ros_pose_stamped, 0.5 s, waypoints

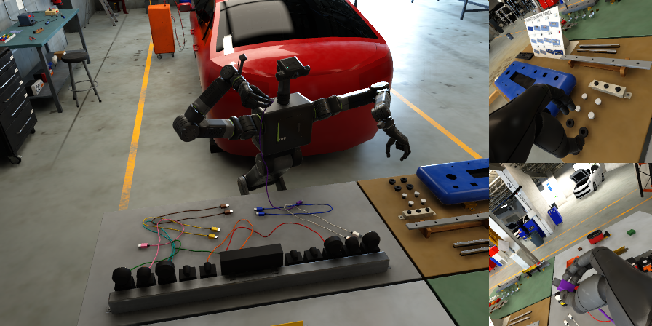R 307 -242 576, 60 71 -38, 77 -64 1, 12, tips 15 31 124, 24 59 126, 6 58 124, -10 43 56, -22 42 51. L 437 370 219, 9 -11 -99, -77 -64 0, 45, tips 15 -17 124, 23 -76 125, 6 -77 125, -10 -40 66, -22 -39 60. Base. Camera 1535 -867 1191, -77 32 -55, 41 91 -3
right_pose: {position: {x: 0.3073, y: -0.2420, z: 0.5764}, orientation: {x: -0.752, y: -0.352, z: -0.506, w: 0.232}}
right_gripper: {position: 0.0123}
right_thumb: {thumb_x: 0.0146, thumb_y: 0.0313, thumb_z: 0.1244}
right_index: {index_x: 0.0235, index_y: 0.0588, index_z: 0.1256}
right_middle: {middle_x: 0.0060, middle_y: 0.0584, middle_z: 0.1237}
right_ring: {ring_x: -0.0101, ring_y: 0.0427, ring_z: 0.0559}
right_little: {little_x: -0.0219, little_y: 0.0417, little_z: 0.0512}
left_pose: {position: {x: 0.4366, y: 0.3705, z: 0.2188}, orientation: {x: 0.903, y: -0.425, z: 0.063, w: 0.030}}
left_gripper: {position: 0.0445}
left_thumb: {thumb_x: 0.0154, thumb_y: -0.0170, thumb_z: 0.1242}
left_index: {index_x: 0.0234, index_y: -0.0763, index_z: 0.1251}
left_middle: {middle_x: 0.0064, middle_y: -0.0767, middle_z: 0.1251}
left_ring: {ring_x: -0.0098, ring_y: -0.0404, ring_z: 0.0662}
left_little: {little_x: -0.0215, little_y: -0.0388, little_z: 0.0599}
base: {forward: 0.0000, left: 0.0000, turn_left: 0.000}

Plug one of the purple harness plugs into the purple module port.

right_pose: {position: {x: 0.4673, y: -0.1871, z: 0.6723}, orientation: {x: -0.711, y: -0.332, z: -0.563, w: 0.259}}
right_gripper: {position: 0.0000}
right_thumb: {thumb_x: 0.0182, thumb_y: 0.0575, thumb_z: 0.1149}
right_index: {index_x: 0.0211, index_y: 0.0454, index_z: 0.1201}
right_middle: {middle_x: 0.0054, middle_y: 0.0464, middle_z: 0.1176}
right_ring: {ring_x: -0.0104, ring_y: 0.0427, ring_z: 0.0560}
right_little: {little_x: -0.0214, little_y: 0.0415, little_z: 0.0513}
left_pose: {position: {x: 0.4378, y: 0.3711, z: 0.2181}, orientation: {x: 0.903, y: -0.425, z: 0.063, w: 0.030}}
left_gripper: {position: 0.0443}
left_thumb: {thumb_x: 0.0153, thumb_y: -0.0171, thumb_z: 0.1242}
left_index: {index_x: 0.0240, index_y: -0.0763, index_z: 0.1248}
left_middle: {middle_x: 0.0060, middle_y: -0.0772, middle_z: 0.1254}
left_little: {little_x: -0.0213, little_y: -0.0387, little_z: 0.0600}
